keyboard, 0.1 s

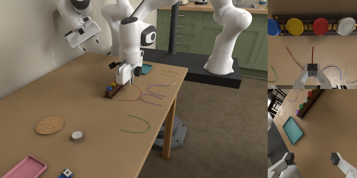R -259 339 1030, 53 77 -35, -84 43 -34, 80. L -28 430 753, -2 100 0, 43 1 90, 0. Camera 1292, -1 53 85, 100 2 0

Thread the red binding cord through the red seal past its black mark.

L> a1 f1 w3 z2
